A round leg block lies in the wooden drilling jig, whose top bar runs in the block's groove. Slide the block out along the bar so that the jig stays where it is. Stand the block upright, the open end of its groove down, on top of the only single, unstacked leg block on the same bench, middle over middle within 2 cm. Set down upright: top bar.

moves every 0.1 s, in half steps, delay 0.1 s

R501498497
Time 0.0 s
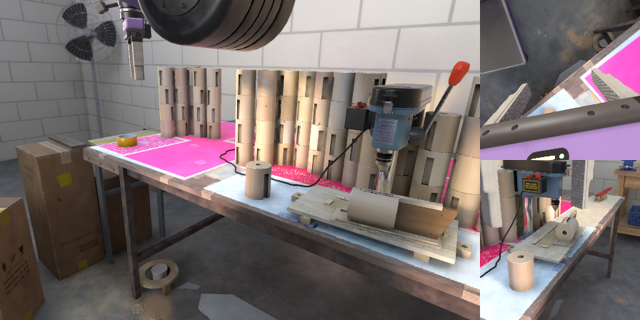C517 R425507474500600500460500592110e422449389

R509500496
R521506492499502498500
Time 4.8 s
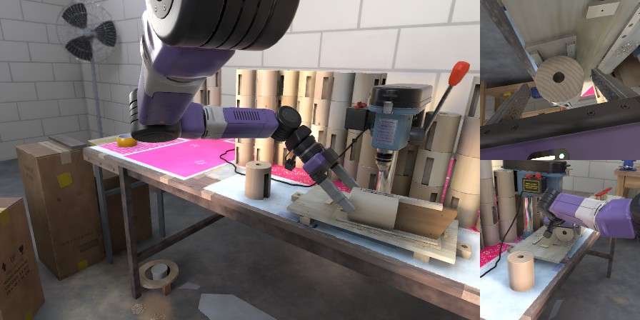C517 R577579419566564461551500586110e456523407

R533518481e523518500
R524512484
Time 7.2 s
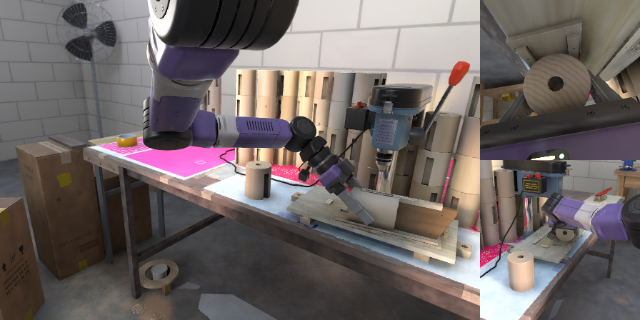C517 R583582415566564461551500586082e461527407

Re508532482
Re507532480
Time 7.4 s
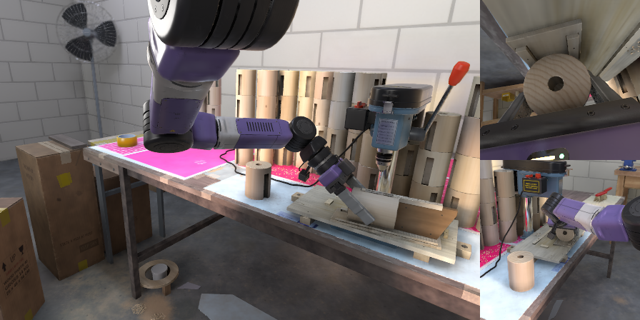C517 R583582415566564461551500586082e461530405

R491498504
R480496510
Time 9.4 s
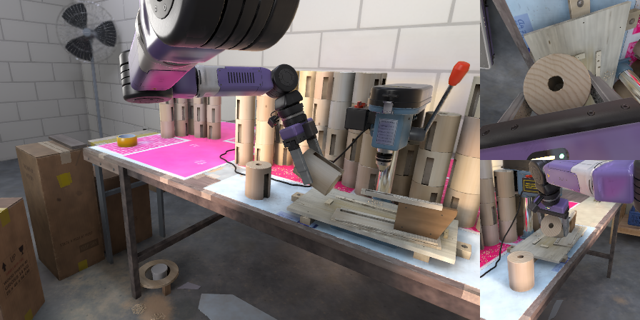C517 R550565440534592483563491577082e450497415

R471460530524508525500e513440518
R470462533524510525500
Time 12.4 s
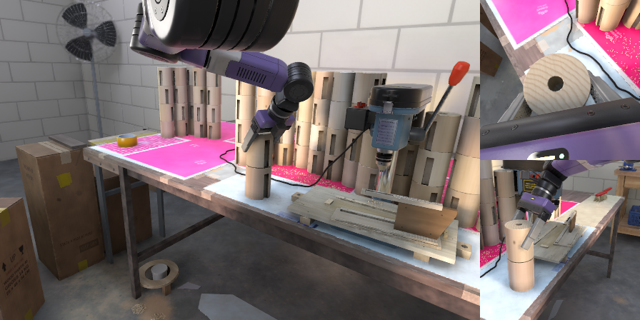C517 R513558478469577556587500549082e455482419

hold
hold
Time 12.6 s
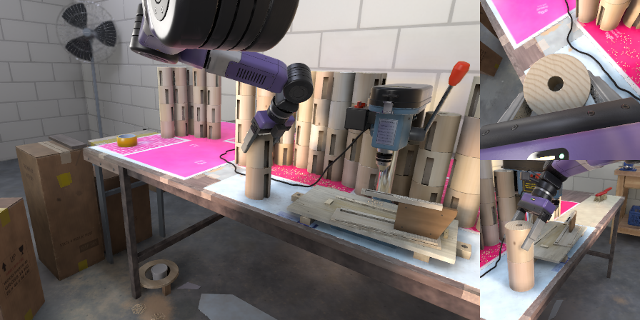C517 R513559478468577556587500549082e456482419

R499498498500500500528
hold
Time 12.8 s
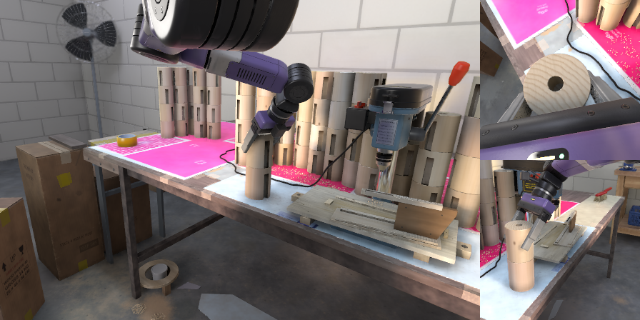C517 R513559478468577556587500549082e456482420

hold
hold
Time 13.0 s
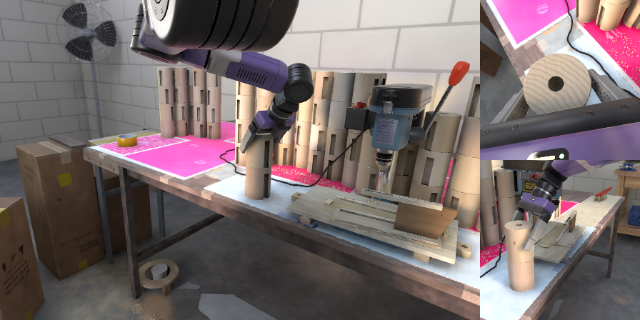C517 R513559478468577555587500549110e456482420

R501496497
R502490495
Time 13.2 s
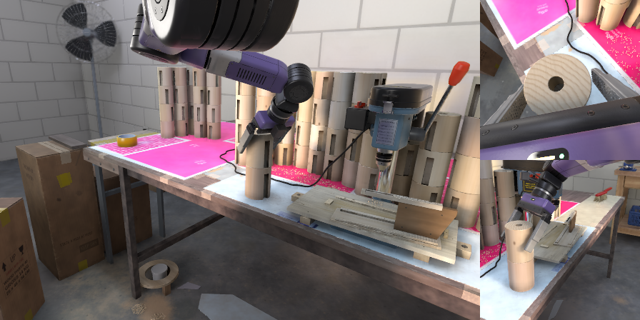C517 R513559478468577555587500549110e456482419

R505478490
R509462484
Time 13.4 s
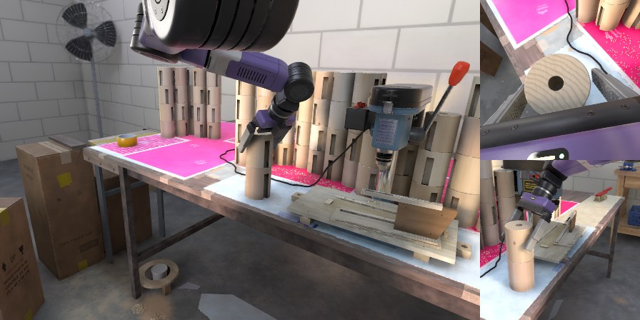C517 R513557478468577555587500549110e455481419

R511446479
R513432473e496482501
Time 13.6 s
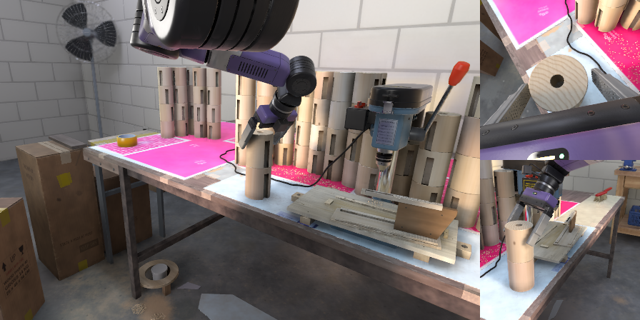C517 R515551475469577556587500549110e455478420

R516428470e497496499
R515432473e499502503
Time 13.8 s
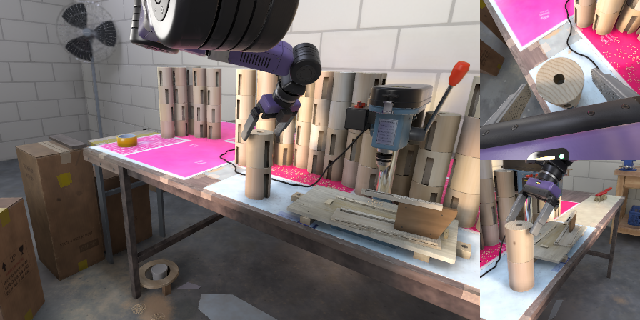C517 R516543472469577556587500549110e455477419

R513440478e503514501
R508458482e501510504
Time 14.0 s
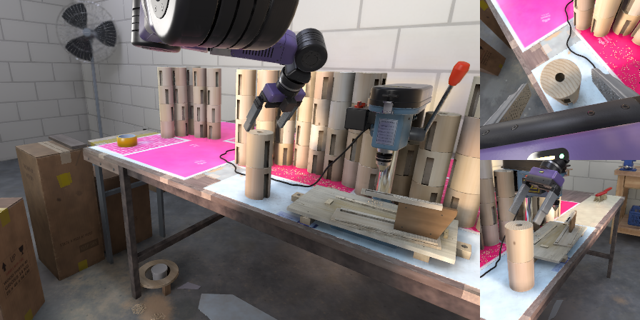C517 R518537470469577555587500549110e455478419

R506474489e506498504
R504486494
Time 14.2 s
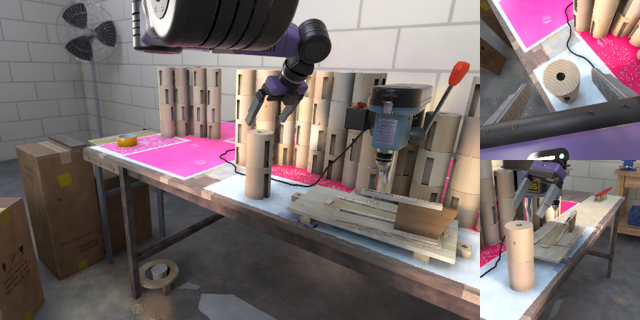C517 R518534469469577555587500549110e455478420

hold
hold
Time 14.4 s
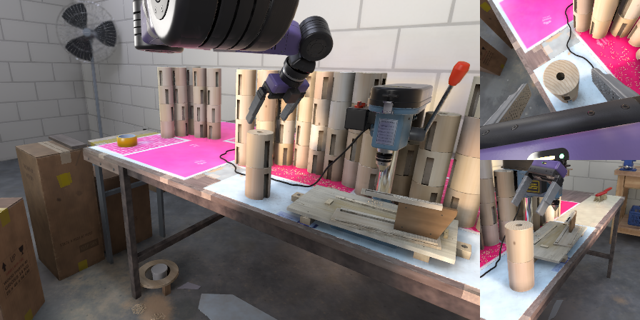C517 R519534469469577555587500549110e456478420

hold
hold
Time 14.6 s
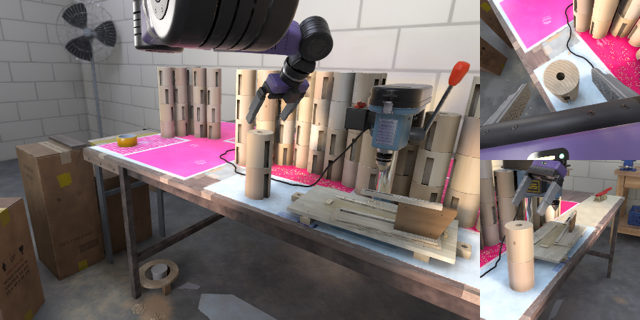C517 R519534469468577555587500549110e456478420

hold
hold
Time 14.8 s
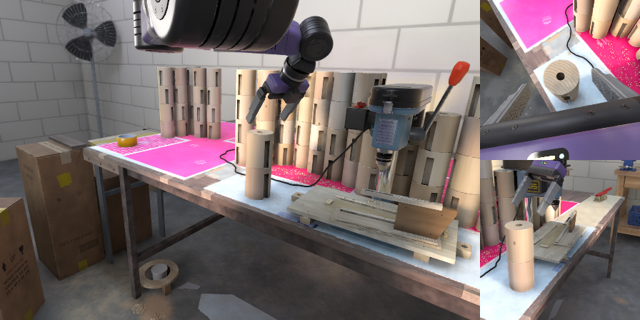C517 R519534469468577555587500549110e456478420

hold
hold
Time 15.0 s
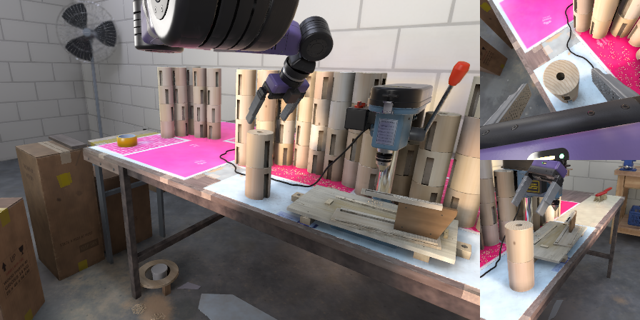C517 R519534469468577555587500549110e456478420

done
